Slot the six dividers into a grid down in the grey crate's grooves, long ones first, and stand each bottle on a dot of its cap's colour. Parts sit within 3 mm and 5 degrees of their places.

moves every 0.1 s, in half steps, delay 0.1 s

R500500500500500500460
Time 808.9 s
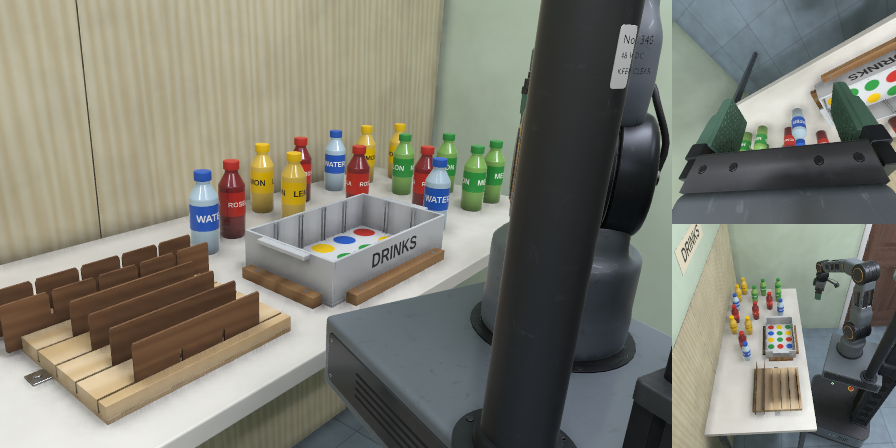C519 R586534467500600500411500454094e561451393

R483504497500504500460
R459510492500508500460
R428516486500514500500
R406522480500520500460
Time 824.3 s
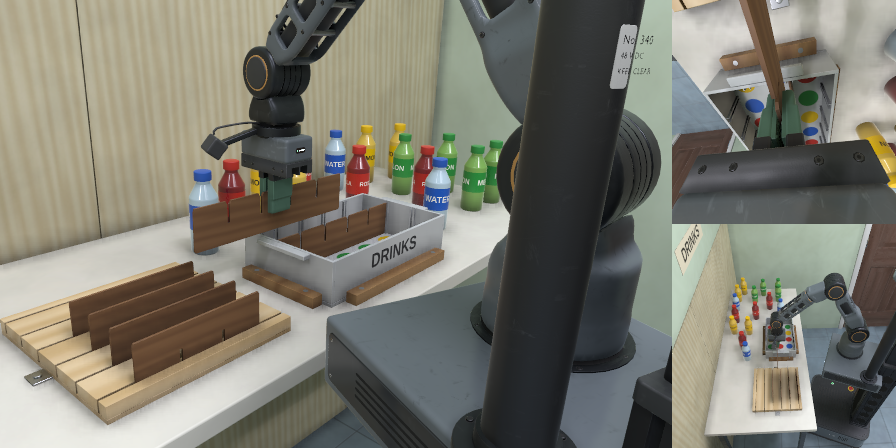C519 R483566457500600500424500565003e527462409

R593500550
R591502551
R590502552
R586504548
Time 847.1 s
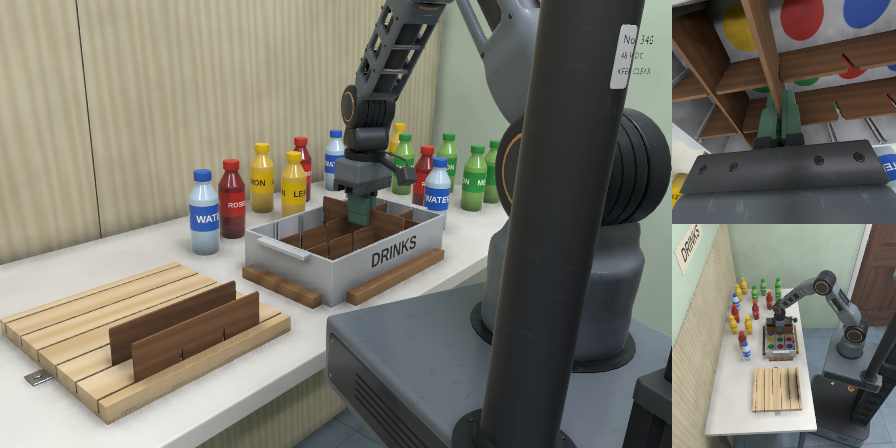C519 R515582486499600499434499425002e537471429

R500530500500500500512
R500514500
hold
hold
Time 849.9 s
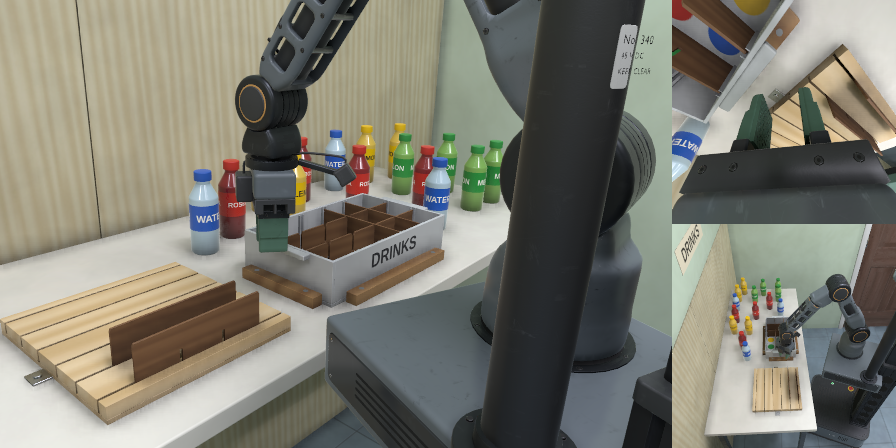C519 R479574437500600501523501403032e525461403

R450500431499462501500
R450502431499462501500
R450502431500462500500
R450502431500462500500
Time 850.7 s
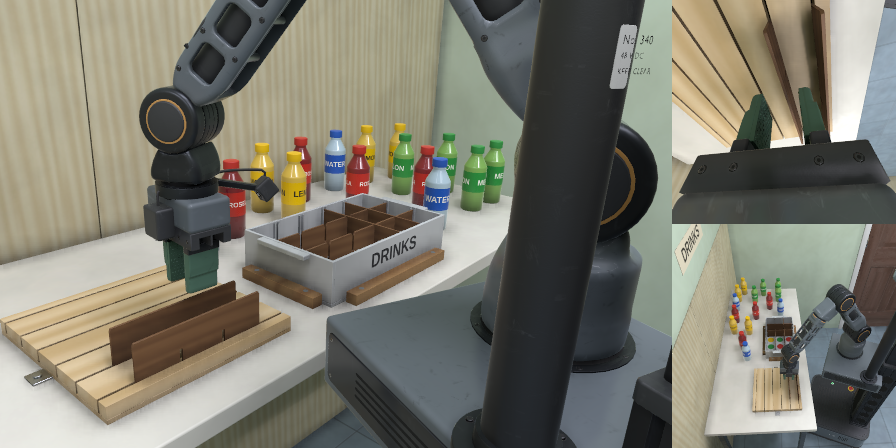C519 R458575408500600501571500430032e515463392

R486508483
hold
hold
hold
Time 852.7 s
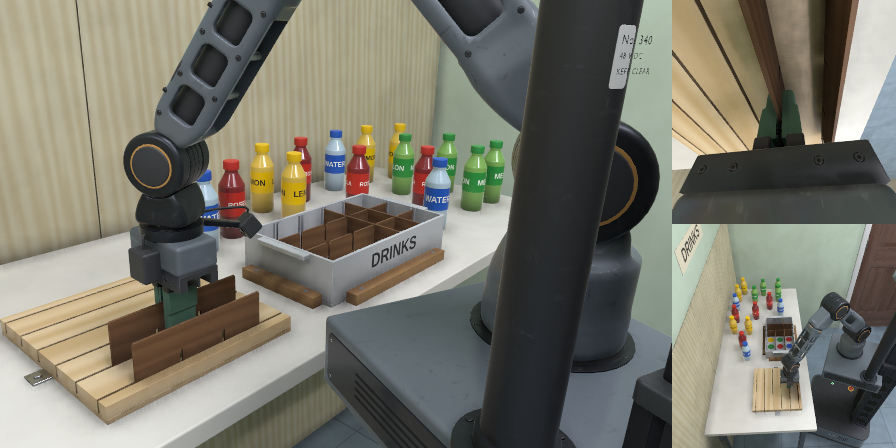C519 R456584405500600500576500435002e507469391

R524448533500522500500
R533460549500530500500
R540468556500536500500
R543474559500538500500
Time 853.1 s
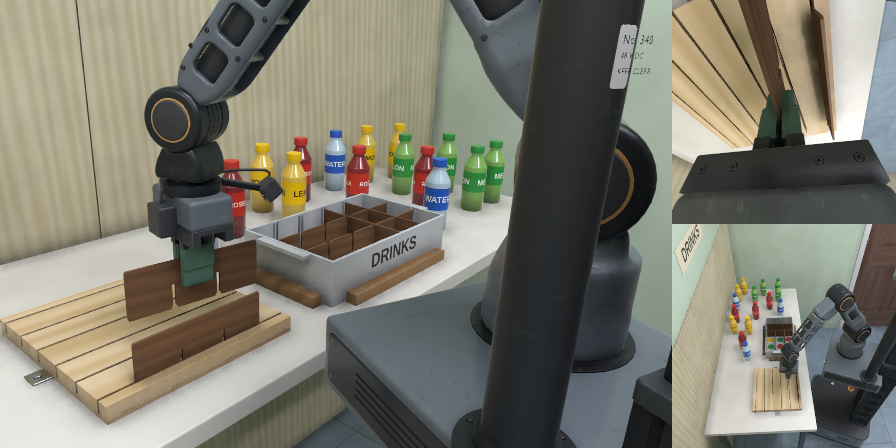C519 R461574412500600500563501423002e515463392

R543478559500538500500
R543482559499538499500
R541484560501538499500
R543488559501538499500
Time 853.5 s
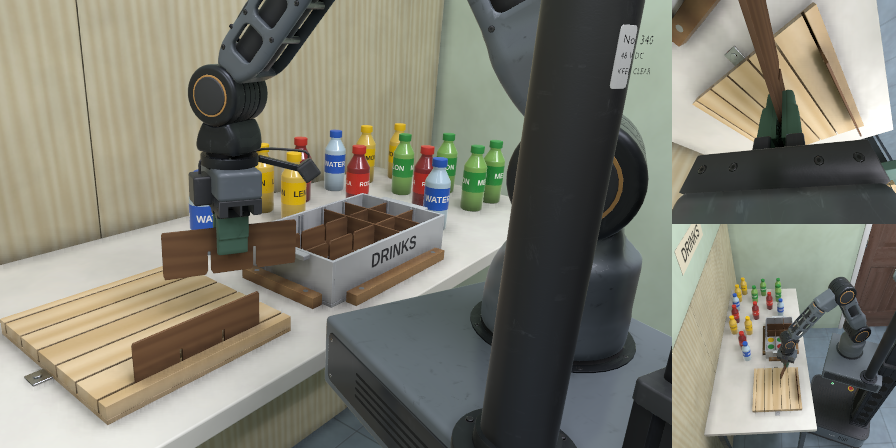C519 R470570425500600500539500408002e523460396

R543490559500538500500
R542492557500538500500
R540494559500538500500
R541496560501538499500
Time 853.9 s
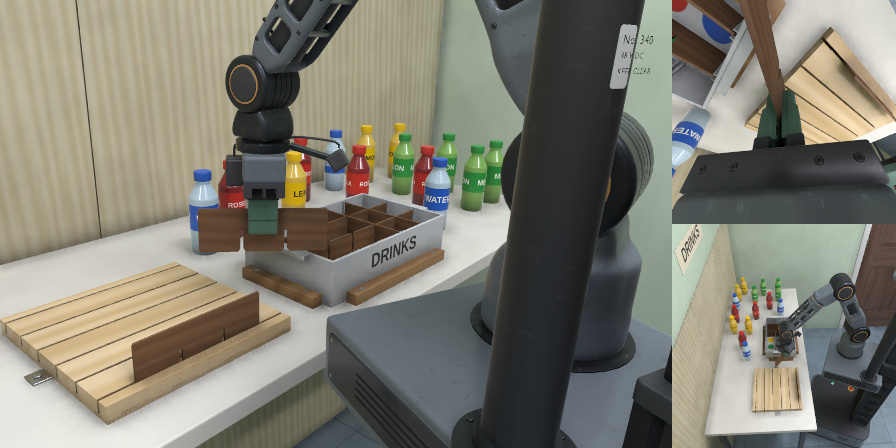C519 R479568437500600500511500401002e528459400

R543496559501536499500
R543498559500536500500
R543498559500538500500
R540498559500538500500
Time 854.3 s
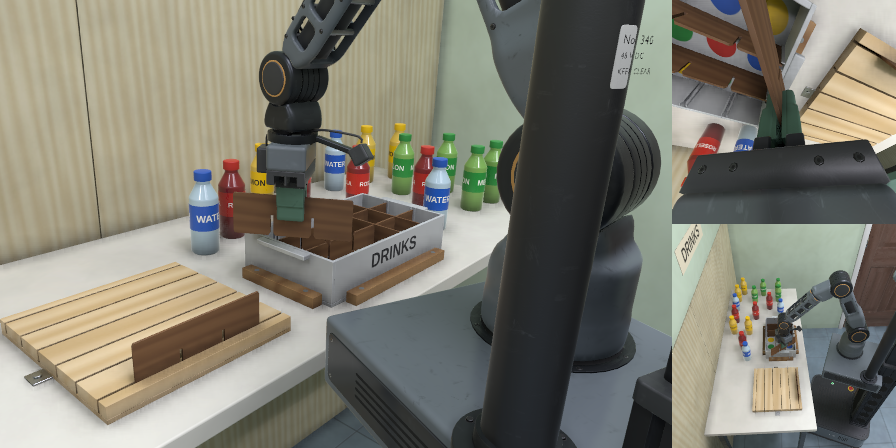C519 R489567452500600500480500402002e532459406

R540498559500538500500
R543500559500538500500
R543500559501538499500
R542500557501536499500
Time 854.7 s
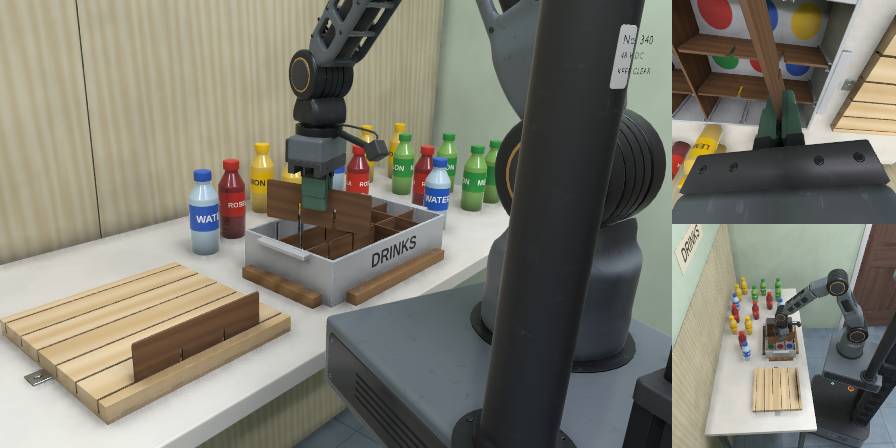C519 R497567463500600500457500410002e534460410

R539502554500536500500
R532508544500530500500
R522510531500520500500
R510506516
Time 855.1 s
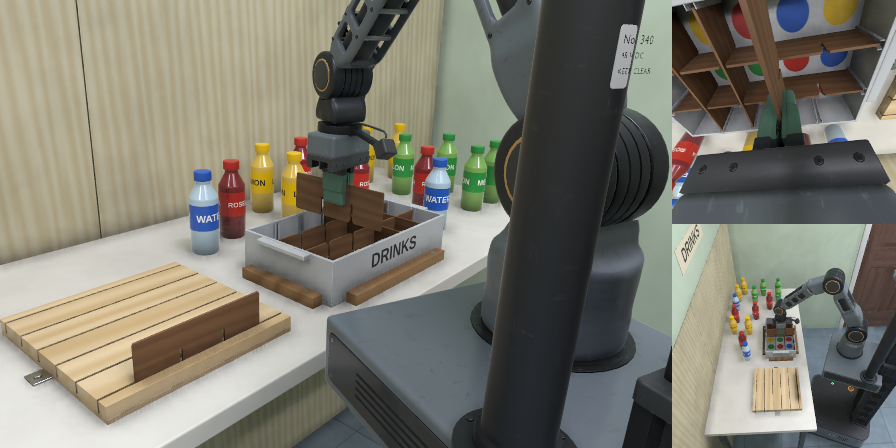C519 R504568473500600500436500423002e536462416

hold
R500500500501500499500
hold
hold
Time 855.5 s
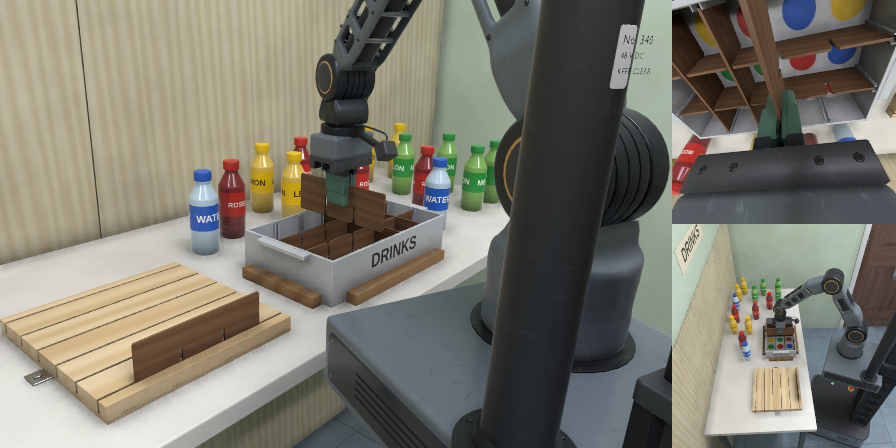C519 R505569474500600500435501424002e536463417

R499510501
R499520501
R499526501
R500526500
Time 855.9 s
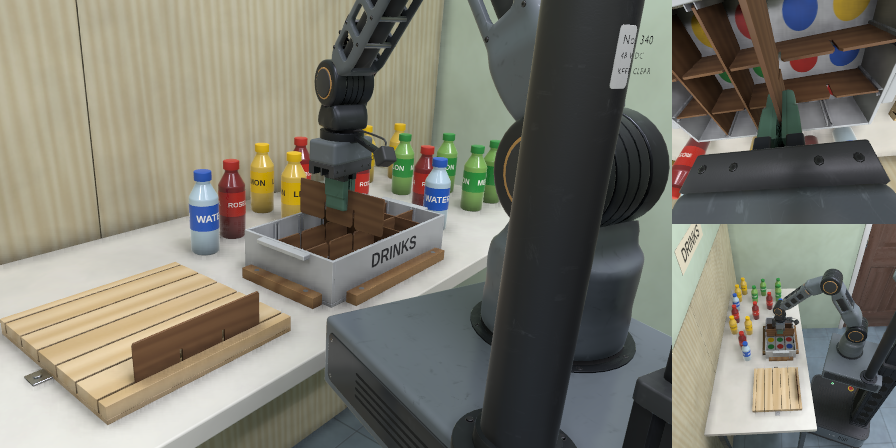C519 R505571475500600500435501424002e535464418

R500534500
R500544500
R500552500
R500554500
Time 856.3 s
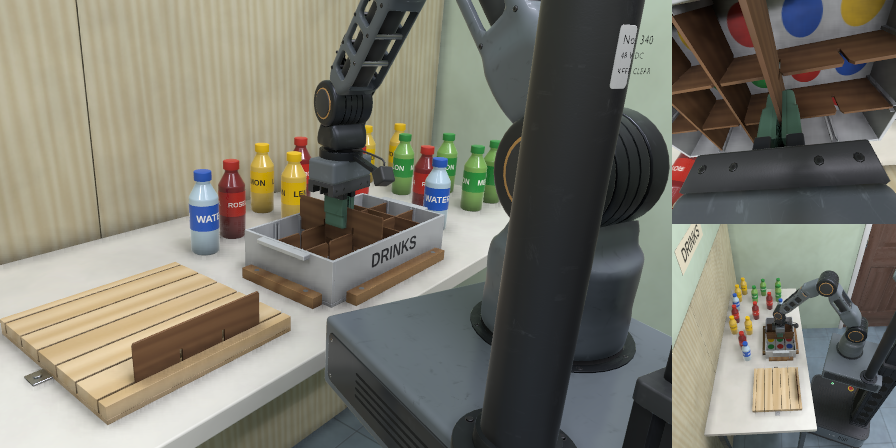C519 R505579474500600500435500424002e533467422

R500546500
R500530500501502501512
R500514500
R500504500500500500500
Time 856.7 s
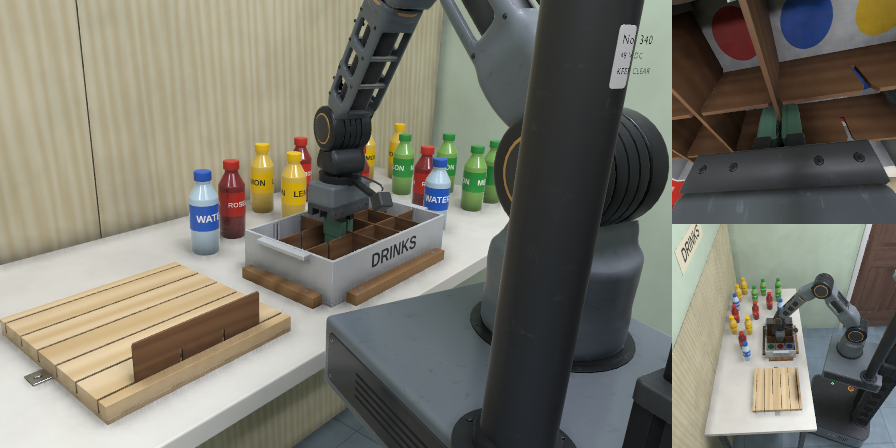C519 R505588474500600501434501425005e530472427

hold
hold
hold
R500480500500500500518
R500460500
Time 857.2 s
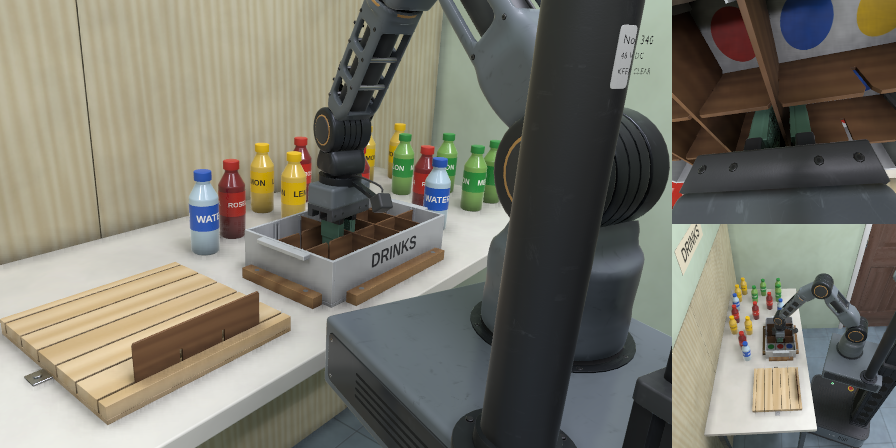C519 R505588474500600501435501424014e530472427

R501444499
R499442496500498500500
R492452483500490500500
R484470469500482500500
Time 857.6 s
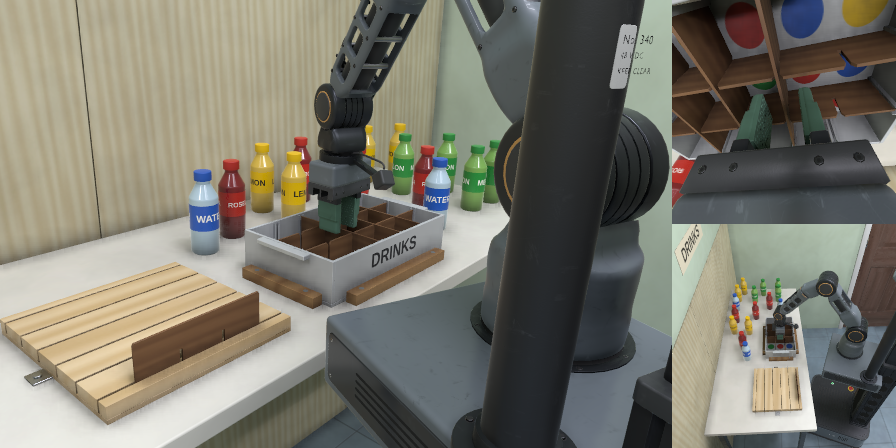C519 R505578474500600501435501424032e533467422

R474484453500472500500
R468492442500466500500
R464498434500462500500
R464500434500462500500
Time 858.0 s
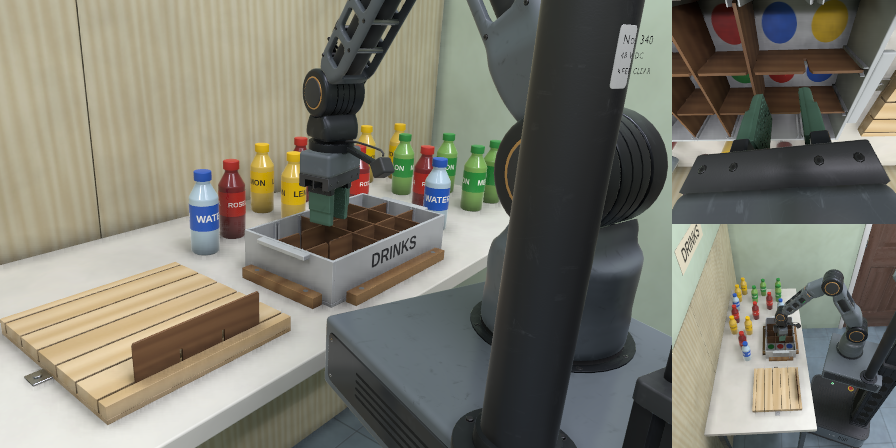C519 R500573465500600501450501413032e533463414

R466500433499462499500
R467500434499462499500
R466502436499462501500
R464502434499462501500
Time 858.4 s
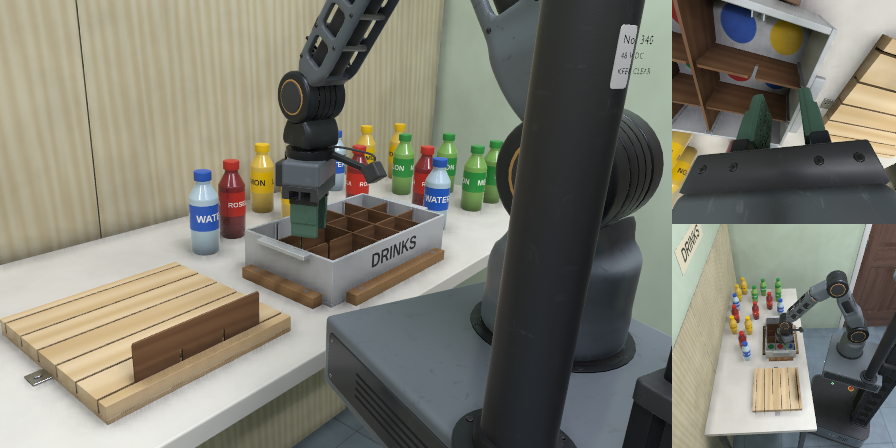C519 R493573451501600501477501403032e530460408

R464502434500462500500
R464502434500462500500
R466500436500462500500
R467500434499462501500
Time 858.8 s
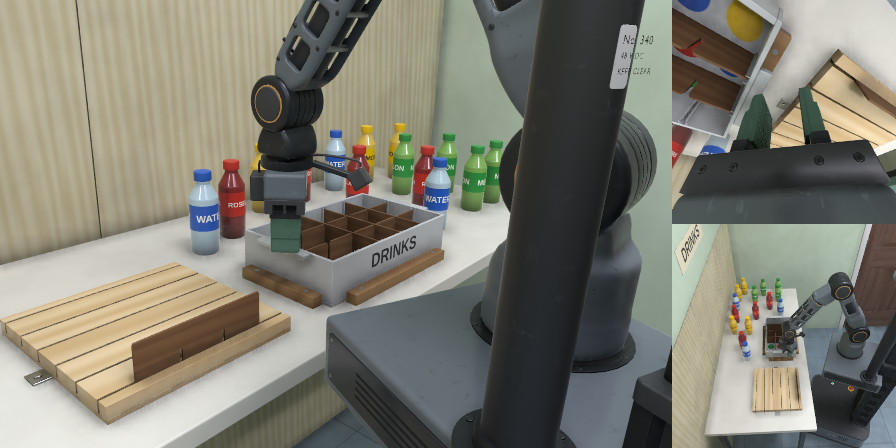C519 R485574437500600501505501400032e528459402

R467502434499462501500
R464502434500462500500
R464500434499462499500
R466500436499462499500
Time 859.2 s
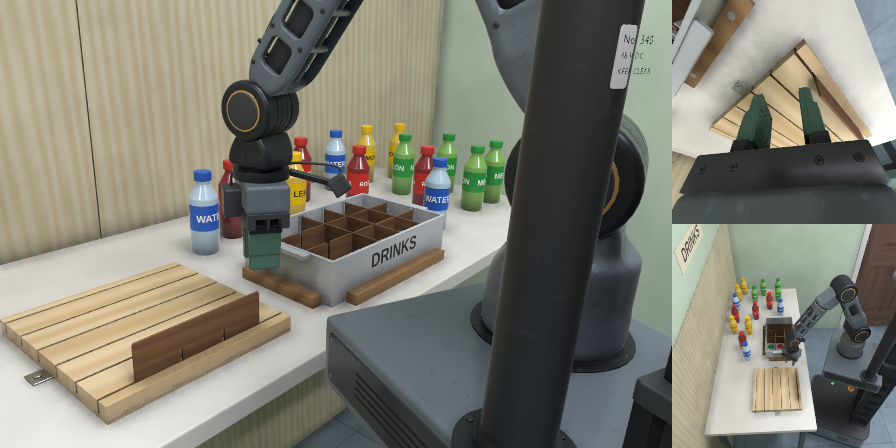C519 R478574423500600501533501406032e525459396

R466502436500462500500
R464502434499462501500
R466504436499462501500
R468506439500464500500
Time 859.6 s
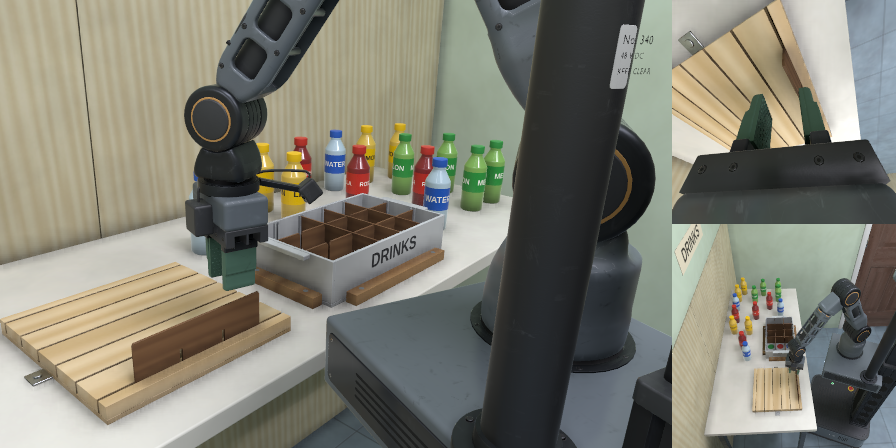C519 R470574409500600501558501419032e522459391

R474508450500472500500
R481510466499480501500
R492508483
R497504494500496500500
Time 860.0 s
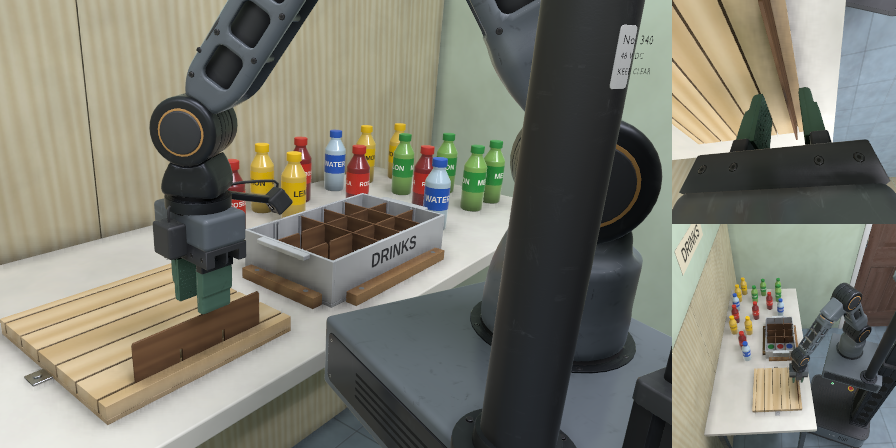C519 R464576398500600501575501433032e518461387

R500500500
hold
hold
hold
R500524500500500500484
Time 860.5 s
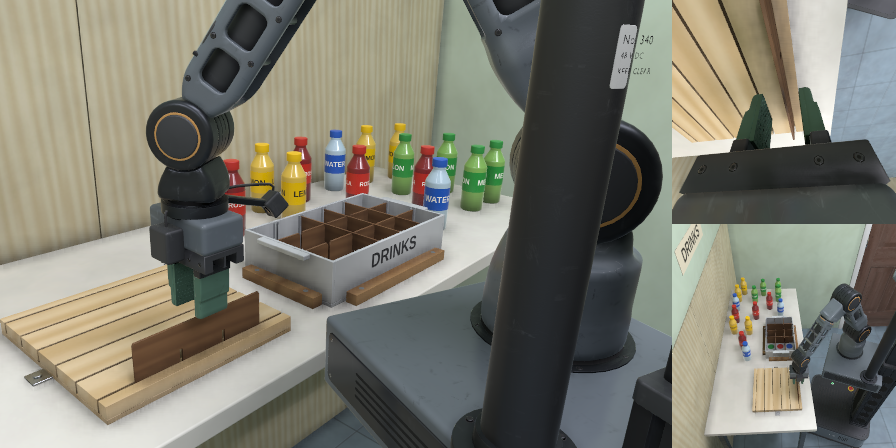C519 R464576397500600501576501435032e517461386

R500546500
R500554500
R500546500
R500528500
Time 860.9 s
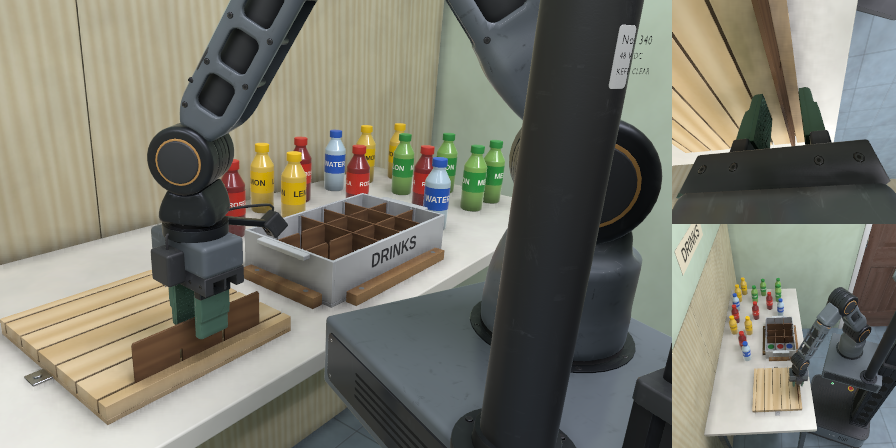C519 R464585397500600501576500435028e511466388

hold
R500500500
R500500500500500500484
R500500500
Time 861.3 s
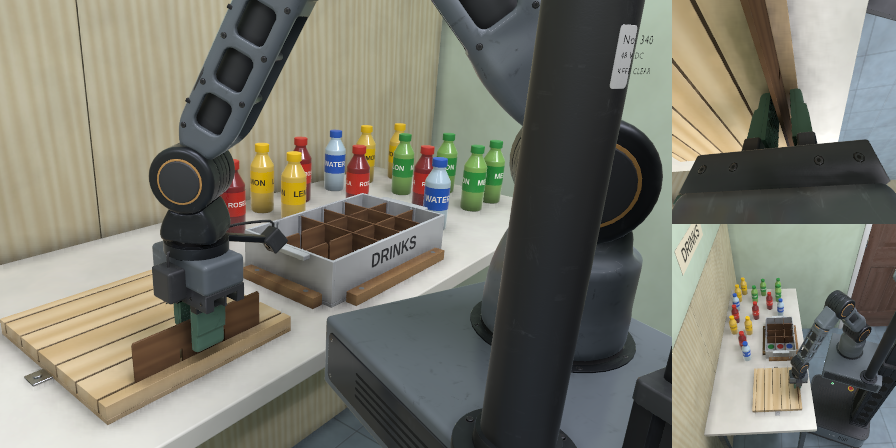C519 R464587397500600501576501435016e510466388

hold
hold
R500496500
R500474500
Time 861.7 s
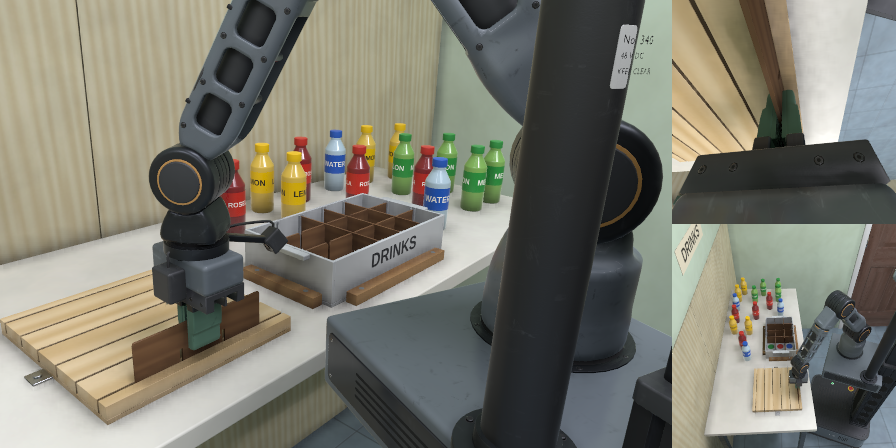C519 R464588397500600501576501435003e510466388

R501452504500502500500
R508446517500512500500
R515454533500522500500
R522464546500530500500
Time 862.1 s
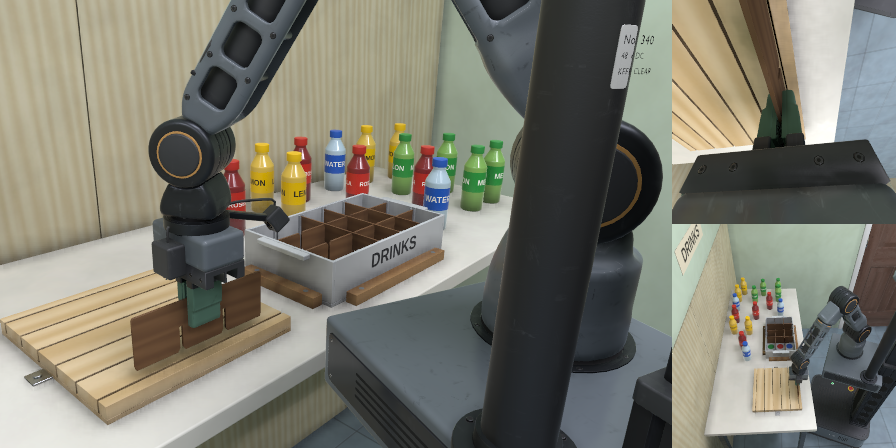C519 R465580398500600501573501432002e515462387

R526472553500536500500
R527478554500538500500
R527482554500538500500
R526484556500538500500
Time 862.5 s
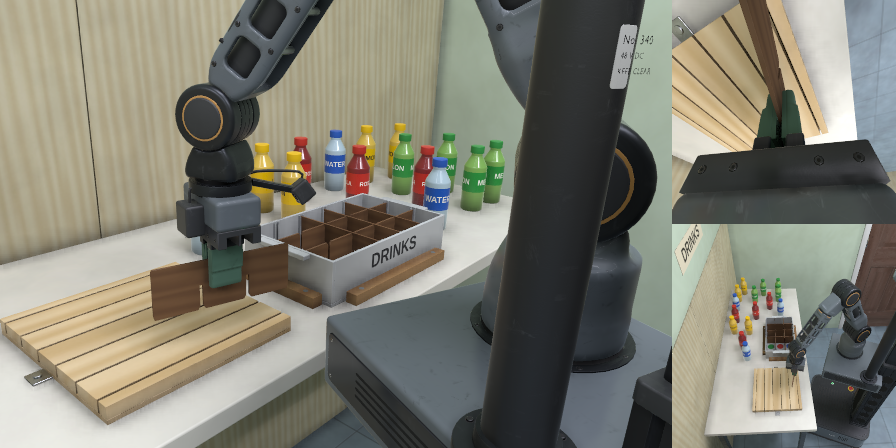C519 R471573410500600500551500414002e524458392

R526484556500538500500
R527486557500538500500
R526488556500538500500
R526490556501538499500
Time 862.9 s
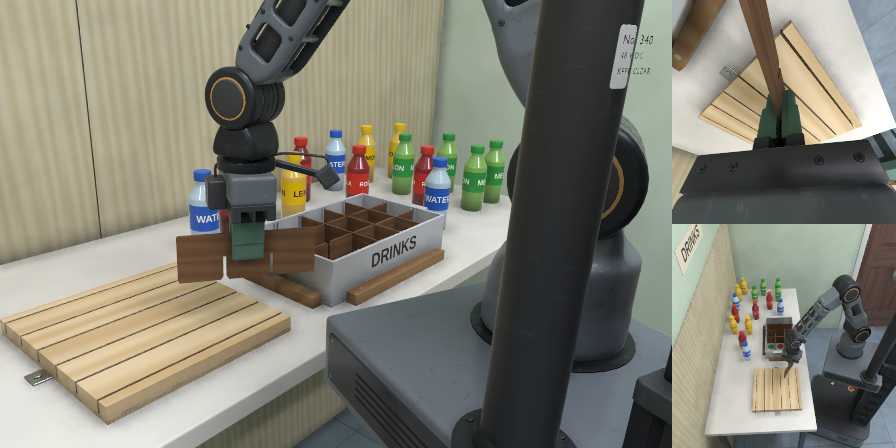C519 R476570421499600500529500404002e527457394

R526492556501538499500
R526492556500538500500
R526494556500538500500
R527496554500536500500
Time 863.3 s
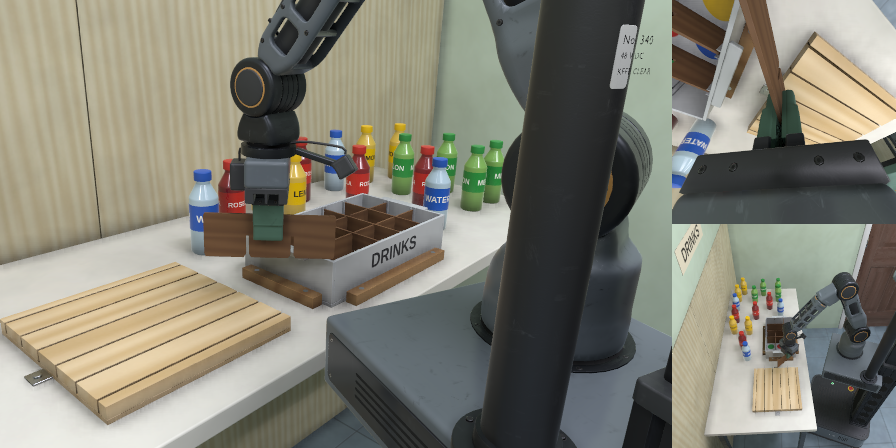C519 R481568433500600500500500400002e530457398

R529496556500538500500
R527496557500538500500
R526498556501538499500
R526500556501538499500
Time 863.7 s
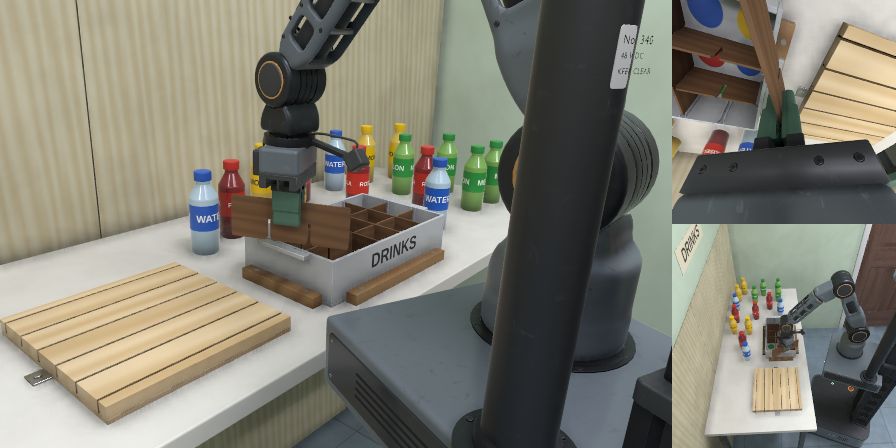C519 R487567445500600500472500404002e531458403

R526500556500538500500
R527500554500536500500
R525502551500534500500
R519506540500528500500
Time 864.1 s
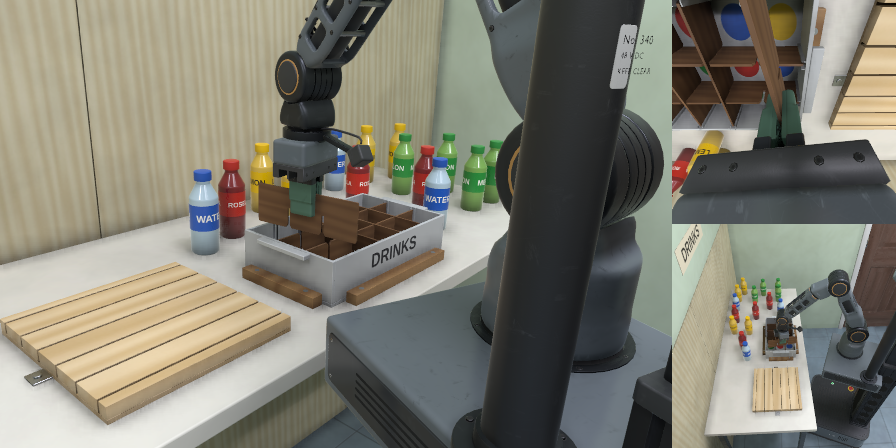C519 R493567457500600500447500415002e532460408

R514510529500520500500
R507506513
hold
R500500500
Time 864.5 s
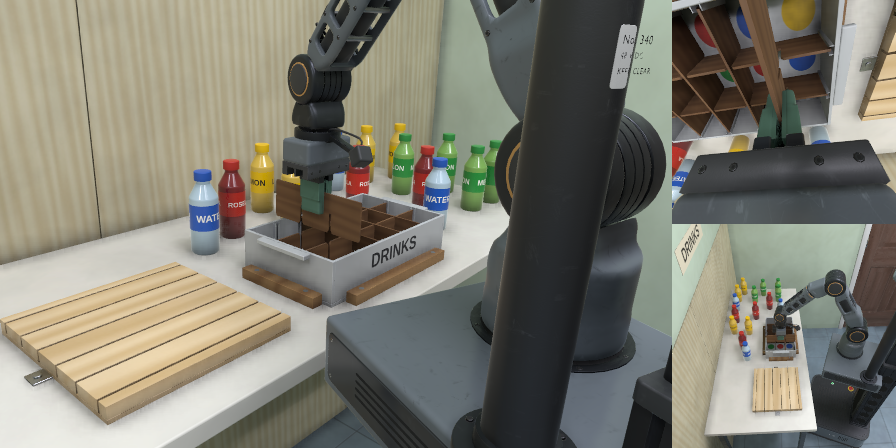C519 R496569463500600500435500424002e532462412

hold
R500502500
R499510501
R497518500500502500500
R497524500
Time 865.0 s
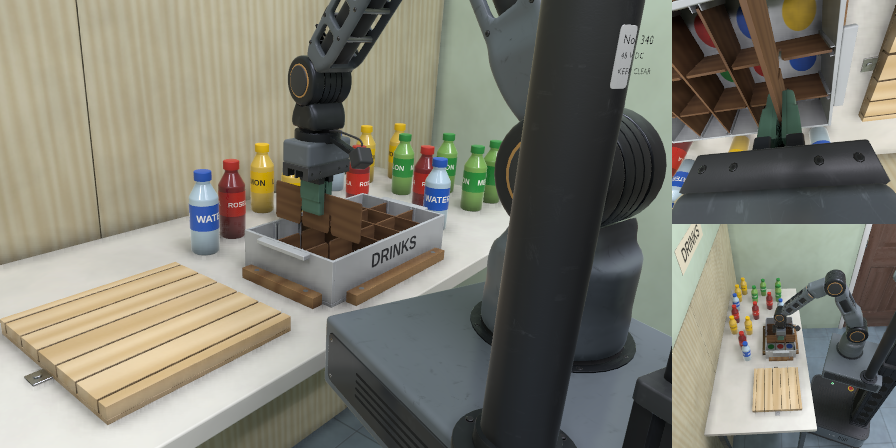C519 R496569463500600500435500424002e532462412

R500526500
R500534500
R499542501
R500552500
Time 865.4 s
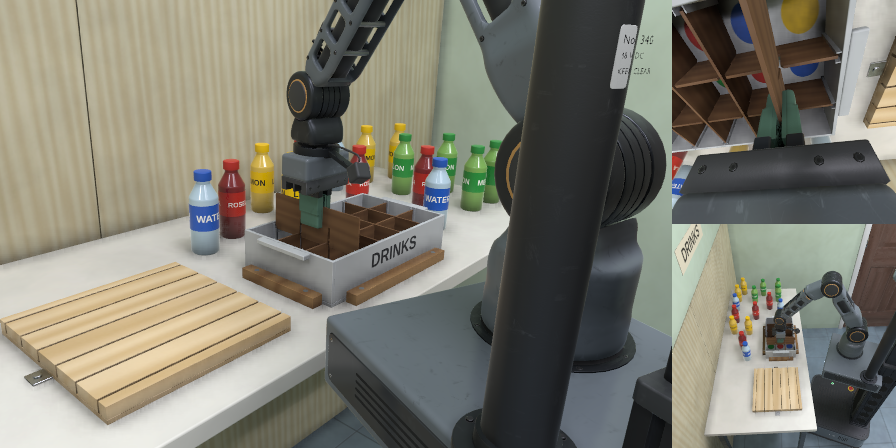C519 R495575463500600500434500425002e530464415

R500554500
R500546500
R500530500501500499512
R500514500
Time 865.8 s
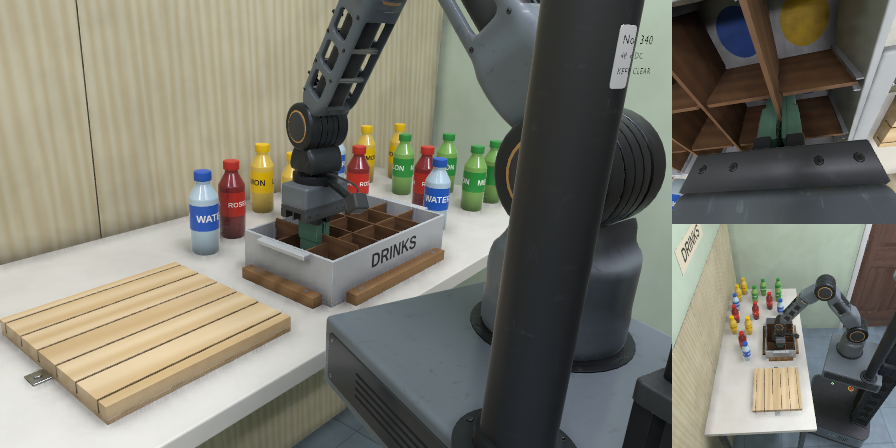C519 R495586463500600500434500425002e526469421

hold
hold
hold
hold
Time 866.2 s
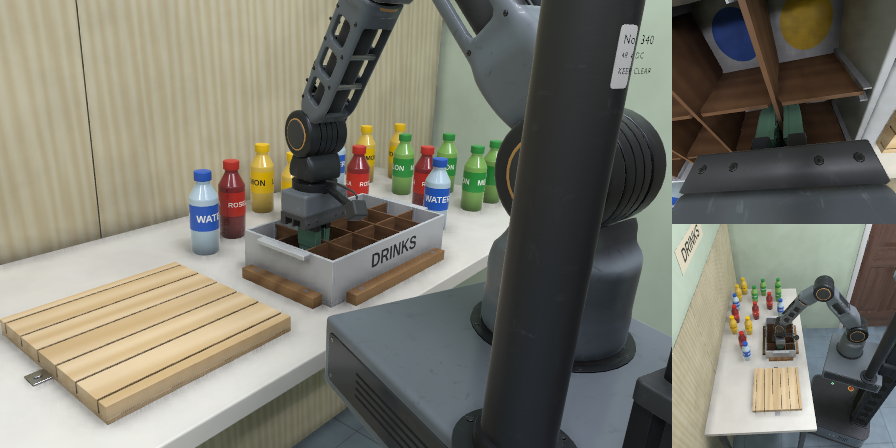C519 R495588463501600500434501425009e525470421

hold
hold
R500482500500500500534
R500464500
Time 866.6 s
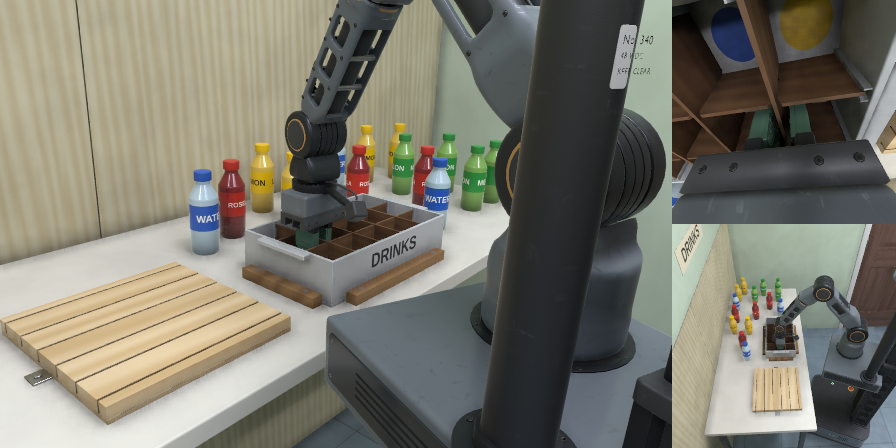C519 R495588463501600500434501425019e525470421

R501448499
R497440503
R480440511
R457446522
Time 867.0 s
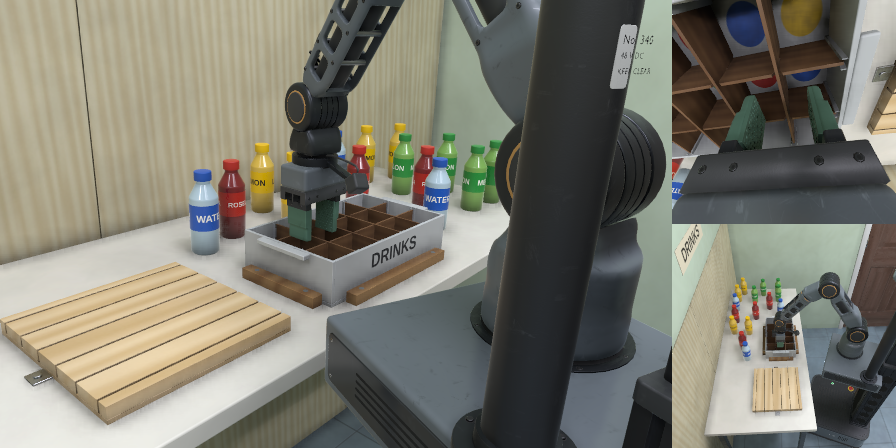C519 R495576464500600501434501425048e529466417

R433456534
R417460541
R410464545499500501500
R409466547
